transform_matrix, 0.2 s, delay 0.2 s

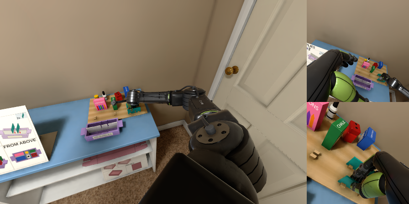R 565 -421 816, 5 -4 -100, 83 -55 7, 1, tips 15 37 125, 24 53 126, 6 53 126, -9 40 66, -21 39 60. L 440 82 1376, -12 -77 -62, -99 7 11, 96, tips 15 12 123, 21 -106 124, 4 -106 125, -13 -107 122, -28 -104 102. Base. Head -50 43. Camera 76 -65 1417, 47 -57 -68, -77 -64 0
right matrix: 0.554 0.831 0.052 0.565 0.833 -0.552 -0.041 -0.421 -0.005 0.066 -0.998 0.816; gripper: 0.001; thumb: 0.015 0.037 0.125; index: 0.024 0.053 0.126; middle: 0.006 0.053 0.126; ring: -0.009 0.040 0.066; little: -0.021 0.039 0.060
left matrix: 0.041 -0.992 -0.122 0.440 -0.629 0.069 -0.774 0.082 0.776 0.109 -0.621 1.376; gripper: 0.096; thumb: 0.015 0.012 0.123; index: 0.021 -0.106 0.124; middle: 0.004 -0.106 0.125; ring: -0.013 -0.107 0.122; little: -0.028 -0.104 0.102
base: 0.000 0.000 0.000
head: -0.878 0.743

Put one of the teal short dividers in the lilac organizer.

right matrix: 0.535 0.843 0.051 0.566 0.845 -0.534 -0.039 -0.418 -0.006 0.064 -0.998 0.833; gripper: 0.000; thumb: 0.016 0.052 0.119; index: 0.022 0.045 0.122; middle: 0.006 0.047 0.122; ring: -0.010 0.040 0.061; little: -0.020 0.039 0.056
left matrix: 0.041 -0.992 -0.122 0.440 -0.629 0.069 -0.775 0.081 0.777 0.109 -0.620 1.376
